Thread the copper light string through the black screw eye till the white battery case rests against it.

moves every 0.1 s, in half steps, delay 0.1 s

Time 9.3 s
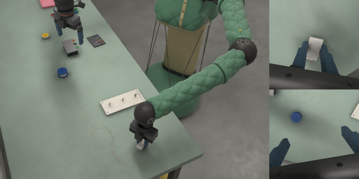C548 R432701508500600500586500449110e405664631 L516766408500600500580500440026e621688478

L536496474500552500500
L534498477498552500500
L536500476498552500500
L534506477500552500500
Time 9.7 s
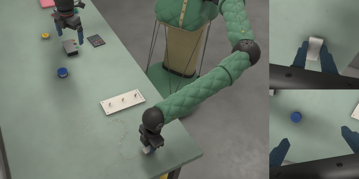C548 R432701508500600500586500449110e405665631 L523766402499600500550500413026e625689478

L530510478500546500500e476524503
L518516488500530498500
L509518496498512500500
L502512502498504500500
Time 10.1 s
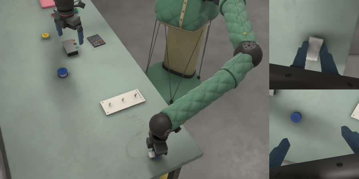C548 R432701508500600500586500449110e405664631 L529769398500600500520500402027e627691478

hold
L500498502
hold
R504500501500502500460 L502498502500500500514
R520510496502512498460
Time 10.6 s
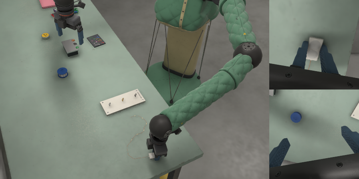C548 R432701508500600500586500449110e405664631 L529770398500600500518500402027e627692478

R537520490505524493460
R556534485508538490500
R568542482510546488471 L502496502
R577550478509552486500 L502482502
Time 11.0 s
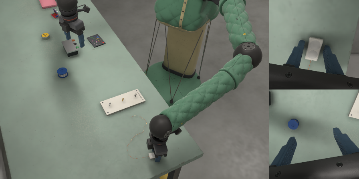C548 R439706506505600503576499435070e406666627 L529770398500600500518500402041e627692478

R577546478509552486500e517522452 L501466504
R578548480509552486500 L497452513500502500500
R578546480507552486500 L493450528500508500500
R575548479505552485500 L486462554500516500500e496488501
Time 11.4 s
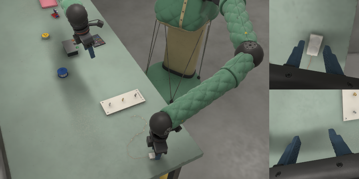C548 R455717501517598507546499411060e409670619 L529765398500600500518500402041e628690477

R577546476503552483500 L477478576500524500500e502492502
R576548474500552482500 L471490590500528500500e500502500
R574546475498552482500 L472494591502528500500e496504501
R576550472498552482500 L470496594502530500500e490504500
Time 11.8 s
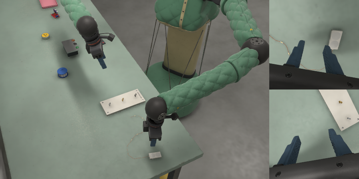C548 R472728496530596501508498400060e410676614 L524760413500600499502499400041e633685477

R574546473496552482500 L470494594500530500500e490504500
R568542474497548484500 L472494591500528500500e484502499
R563538477497544484500 L472494593502528500500
R545528483496534489500 L474496585502526500500
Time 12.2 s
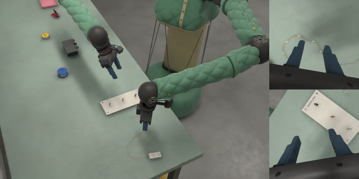C548 R488739489539591487470499405060e411682611 L518760432500600499480499402041e636683478

R533520489496524493500 L477502578502524500500
R517508494499512496500 L481514559500518500500
R506502501500504498500 L488528539500512500500
L495530517
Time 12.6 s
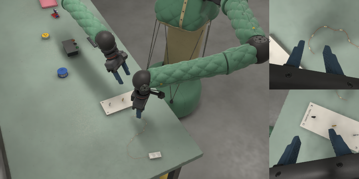C548 R495744486541589478453500412060e412685609 L513761448500600500464500407041e635684478

L500524508e482518500
L500510502
hold
R500496502
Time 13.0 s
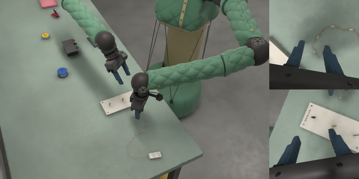C548 R495744486542588478453500412060e411686610 L512767450500600500462500408041e634686477

L502496502
hold
hold
L498498502
R501494504 L496498503
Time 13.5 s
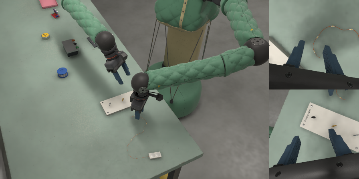C548 R495744486541588478453500412060e411686610 L512766450500600500462500408041e634686477

L496496503
hold
hold
hold
L502500502500500500476
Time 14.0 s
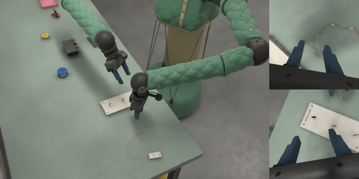C548 R495743487541588478453500412060e411685610 L512766450500600500462500408041e633686478

L505504503500498500500
L505506503
L502506502500498500500
L502508502500498500500
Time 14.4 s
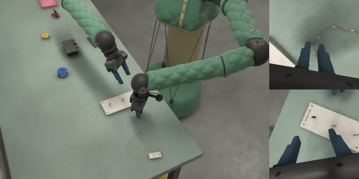C548 R495743487541588478453500412060e411685610 L512768450500600500463500407017e634686477

L503508504
L503508504
L500508502
L500508502
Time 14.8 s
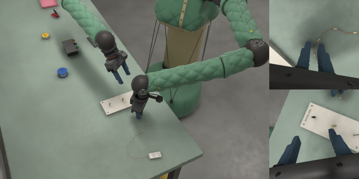C548 R495743487541588478453500412060e411685610 L512770450500600500463500407017e634688477

L500496502
hold
hold
hold
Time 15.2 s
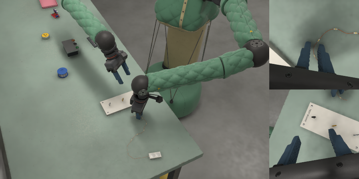C548 R495744487542588478453500412060e411685610 L512770450500600500463500407016e634688477

hold
hold
L500498502
L500500502
hold
hold
L500500502500500500484
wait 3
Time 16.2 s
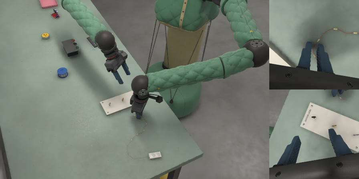C548 R495743487541588478453500412060e411685610 L512770450500600500463500407002e634688477

hold
hold
R502502502497500495500 L503484504
R506506501491502487500 L506468507500502500500
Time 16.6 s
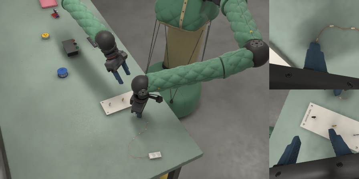C548 R495743487541588478453500412060e411685610 L512770450500600500463500407000e634688477

R507510503491502484500 L509460514500516502500
R506510501488502480500 L513466522500532502500
R506514501487502478500 L517478523500542502500e508498500
R506514499487504478500 L519488523501546504500
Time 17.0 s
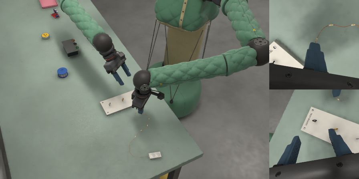C548 R496746486551581472452500412060e409693614 L514764453499600500453500412000e637686478

R506514499488504480500 L517492523501546504500
R508512500488502480500 L517492523500546502500
R508514500488502480500 L519492525500546502500
R506512501487502478500 L517492525501546504500e510508500
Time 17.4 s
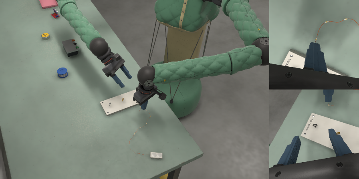C548 R497749486562570464450500413060e407704619 L518763457497600501426499433000e643686478

R506512501487502478500 L517494525501548504500e508502500
R506512501488504480500 L515496525500546502500e502508500
R506514501488504480500 L508502527500540502500e496516499
R504510499488502482500 L498508529500530502500
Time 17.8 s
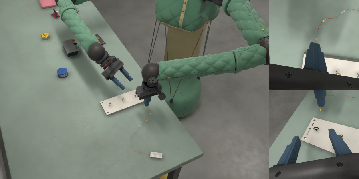C548 R499753486571556457448500414060e406715624 L521762462496600503407497463000e648686478

R504508501491502486500 L489514525500516500500
R504504501494502489500 L485514517500506500500
R502500502494500493500 L492508510
L499500504
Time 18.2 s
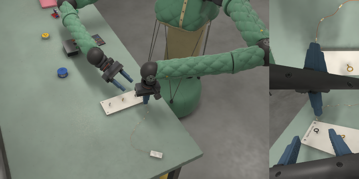C548 R499755486576545453447500415060e407725628 L519765467496600503403497477000e646687478

R502496502
hold
hold
hold
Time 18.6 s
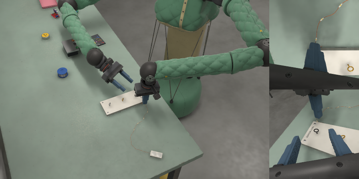C548 R499755486576544452447500415060e407727628 L519765468495600504403496477000e646688478

L507490496
L514482491
L514476491
L511476494
L506484499
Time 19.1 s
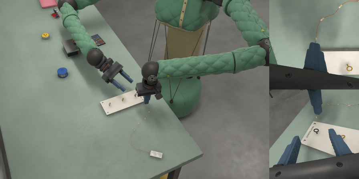C548 R499755486576544452447500415060e407727628 L521762466495600503403496476000e648687478

L502492502
L500496502
hold
R500496502500500500480 L500496502500502502500
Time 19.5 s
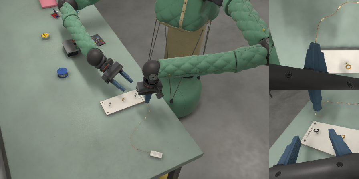C548 R499755485576544452447500415060e407727628 L522761465495600504403496476000e649686478

R502500502 L501496504498514509500
R506504499502502502500 L501496504495528515500e515510501
R507506496503504504500 L501494506494536520500
R507504496 L499494506492538522500
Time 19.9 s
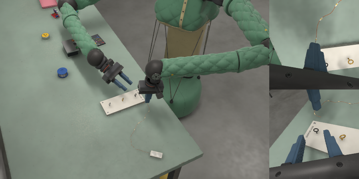C548 R500756485576545452446501416040e408726628 L521760466488599503401489490000e652687479

R505510497500504502500 L499498506493540524500
R505510497500504502500 L497496507495538524500
R504508497500504502500 L495496507495538524500
R505508497503502504500 L494498509493540524500
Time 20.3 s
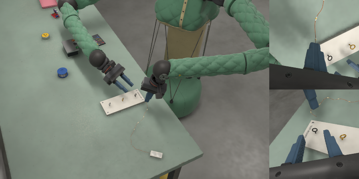C548 R501759484574546450444500417040e408725626 L521760467472596503406472520000e660691480

R505508497503502504500 L493498507493538524500e519526504
R505508497500504502500 L492498510494538522500
R504506497500504502500 L490498510494538522500
R504506497502504502500 L488502511495538524500
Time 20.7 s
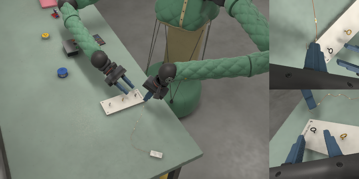C548 R502761483572548449442500418040e408724625 L519760468459591509421460547000e666696481

R505506497 L486502513493538524500
R505508497500502502500 L487502515492538522500
R504506499500502502500 L485502517494536520500
R502502500500502502500 L483502518495530517500e485532499
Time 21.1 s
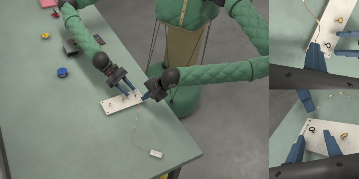C548 R503763482570549448441500420040e409723623 L516761471448584518445452568000e669703482

Re503498487 L489502515498516511500e485518499
L495496507
hold
L501496504500500500500
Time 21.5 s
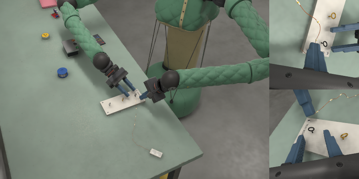C548 R503764481569550448440500420040e408721623 L515762472445580522456449574000e669706482

R500496502
hold
L498498502
hold
hold
L498496502
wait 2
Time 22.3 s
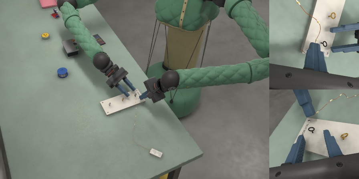C548 R503763481569550448440500420040e408721623 L514762473445580522456449574000e669706482

L507484494497496496500
L514476487496488491500
L513482483492478481500
L512496481490468471500
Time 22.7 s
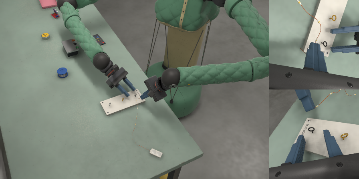C548 R503763481569550448440500420040e408721622 L516759470447583517449453572000e670704482

L508502480487464468500
L508504480487462468500e446456486
L510504480487462468500
L512502479490460469500
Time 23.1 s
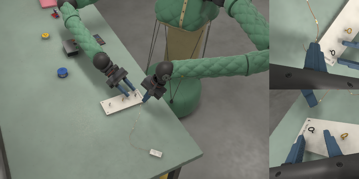C548 R503764481569550448440500420040e408722622 L518761466466594498423473557000e663694480

L512500481494458473500
L512502481497456474500
L511502482500454478500
L509502484503454483500
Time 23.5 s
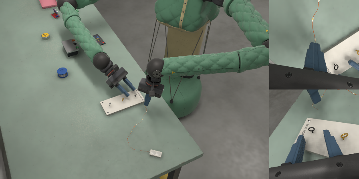C548 R503763481569550448440500420040e408722622 L521761461487598488405492531000e654688479

L509502484508450488500e460498496
L509502486511452494500
L507500486512452498500
L505502487512452500500
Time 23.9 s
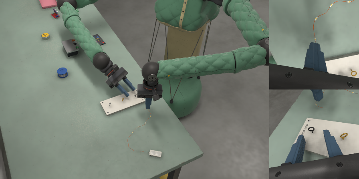C548 R503763482569550448440500420040e408721623 L523762457499600492400498494000e648686478

L504500489512456500500
L504500491510462500500e479508498
L501498496504478501500e485504499
hold
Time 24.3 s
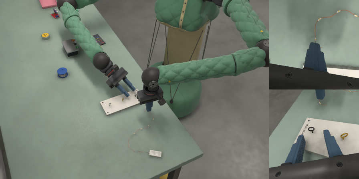C548 R503764481569550448440500420040e408721623 L523763454500600500407500464000e647688478

L500496502500500500500
hold
L502500502
L504508501
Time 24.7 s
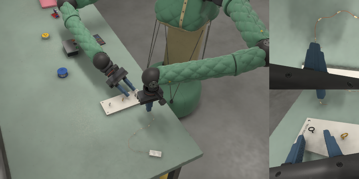C548 R503763481569550448440500420040e408721623 L523763454500600500407500464000e647688478

L506518499
L507522496
L507520496
L506516499
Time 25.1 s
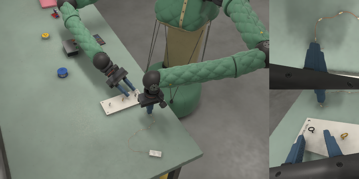C548 R503764481569550448440500420040e408721623 L524768454500600500407500464000e647690478

L504512501
L502504502
hold
L500498502
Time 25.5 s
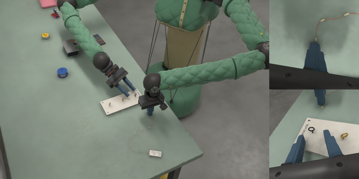C548 R503763481569550448440500420040e408721623 L525770453500600500407500464000e648692478

hold
L500498502500500500528
L500496502
hold
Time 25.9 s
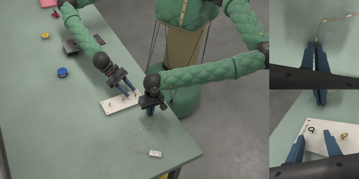C548 R503763481569550448440500420040e408721623 L525770453500600500407500464017e648692478

hold
L500494502500498500500
L498486502500490500500
L499478504500480500500
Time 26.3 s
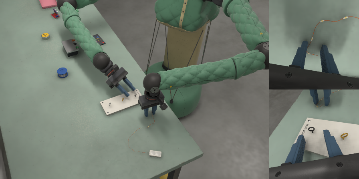C548 R503764481569550448440500420040e408721623 L525770453500600500407500462028e648692478

L497480507500468500500
L496488509500458500500e479500498
L494494509500454500500e479502498
L494494509500452500500e479506498
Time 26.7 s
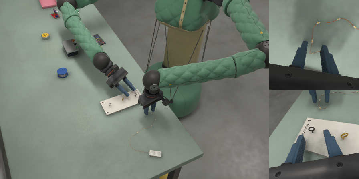C548 R503763481569550448440500420040e408721623 L524767454500600500420500440028e647690478

L496496509500458500500e479506498
L495494507500464500500
L499494504500478500500
hold
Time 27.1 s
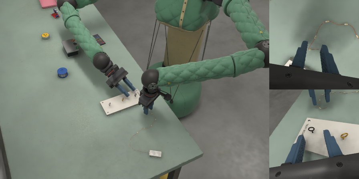C548 R503764481569550448440500420040e408721623 L523766456500600500441500419028e646689478

hold
hold
L499498504500484500496
L497500507500468500500
L497502507500462500500
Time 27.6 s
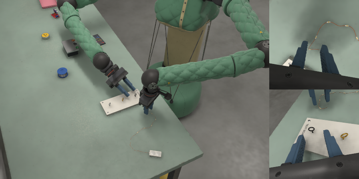C548 R503763481569550448440500420040e408721623 L523766456500600500446500416028e646690478

L497502507500458500500
Re507514493 L497500507500458500500e482504500
L497500507498460500500
L499502506498464500500
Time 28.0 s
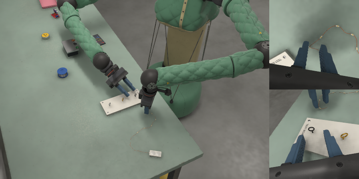C548 R503764481569550448440500420040e408721623 L522767457500600500473500404024e646690478

L499506506500472500500
L501508504500484500500
L500510502
L500508502
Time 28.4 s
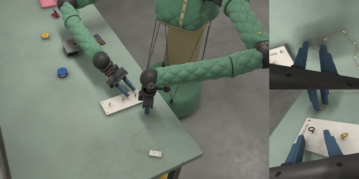C548 R503763481569550448440500420040e408721623 L522769458500600500493500400024e645691478

L500504502
L500500502500500500500
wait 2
L502498502500500500476
hold
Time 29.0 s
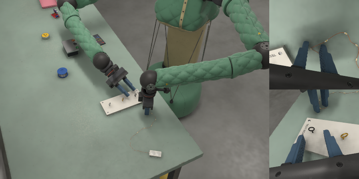C548 R503763482569550448440500420040e408721623 L522770458500600500493500400024e645691478

hold
L500500502
hold
hold
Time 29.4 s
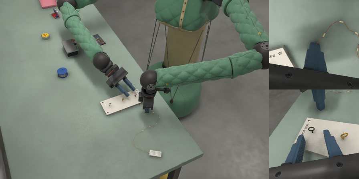C548 R503763482569550448440500420040e408721623 L522770458500600500493500400000e645692478

hold
hold
L500498502
hold
hold
hold
L500496502
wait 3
L500496502500500500532
hold
hold
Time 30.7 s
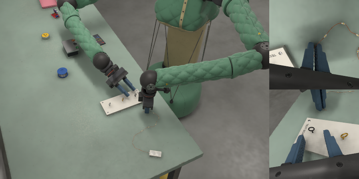C548 R503763481569550448440500420040e408721623 L522770458500600500493500400016e645691478

hold
L502496502
L506490501500504500500
L510482498500510500500
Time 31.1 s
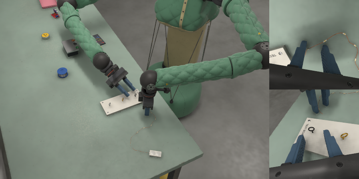C548 R503764481569550448440500420040e408721623 L522770458500600500493500400032e645691478

L513482495500520500500
L513486495500530500500
L513488495500532500500
L509490496500526500500
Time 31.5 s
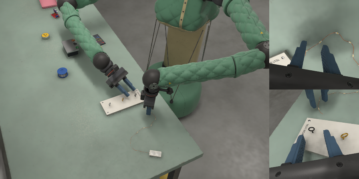C548 R503763482569550448440500420040e408721623 L525767456500600500476500403032e648691478

L506494499
hold
hold
L500496502500502500490
